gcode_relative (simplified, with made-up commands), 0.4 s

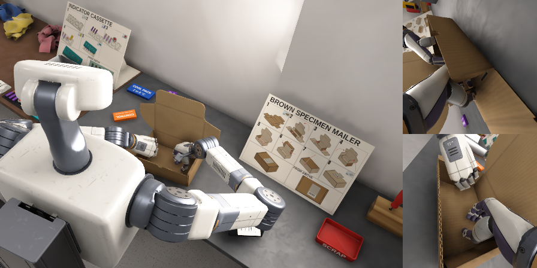R 503 -45 17, -11 8 -99, 56 83 1, 26, tips 16 25 124, 21 64 124, 5 67 124, -12 69 121, -28 72 110. L 521 110 18, 67 22 -71, -11 97 20, 3, tips 16 -34 122, 18 -60 121, 6 -44 75, -10 -40 67, -20 -38 64. Base. Camera -289 -400 1134, 64 23 -73, 39 -92 6

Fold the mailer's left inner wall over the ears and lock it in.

T1 G91 G1 X0.0 Y0.0 Z0.0 A0.0 B0.0 C0.0 S21.6
T1 M100 (thumb) -0.8 -6.1 1.6
T1 M100 (index) 0.0 2.4 1.1
T1 M100 (middle) 0.2 1.2 0.0
T2 G91 G1 X-7.9 Y1.3 Z28.9 A-3.1 B5.4 C-1.2 S0.0
T2 M100 (index) 0.1 -1.1 0.1
T2 M100 (middle) 0.0 -0.2 -3.2
T2 M100 (ring) 0.0 0.0 -2.7
T2 M100 (little) 0.5 0.2 -2.0
